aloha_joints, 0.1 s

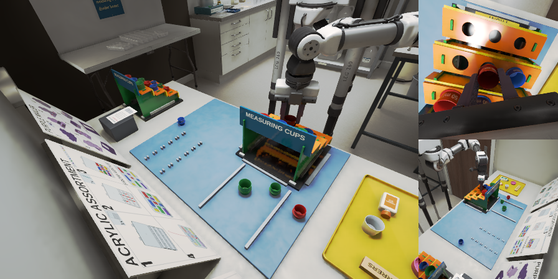R joints -80 101 82 130 -104 -89 -71, 590 84 155, 0 0 -100, -34 94 0, 36. Torso joints 671. Base. Camera 1145 234 554, -56 -51 -66, -61 79 -9
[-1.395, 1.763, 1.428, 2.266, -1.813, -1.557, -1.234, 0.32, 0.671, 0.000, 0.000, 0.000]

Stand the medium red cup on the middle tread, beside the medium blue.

[-1.388, 1.772, 1.441, 2.280, -1.789, -1.548, -1.253, 0.29, 0.671, 0.000, 0.000, 0.000]
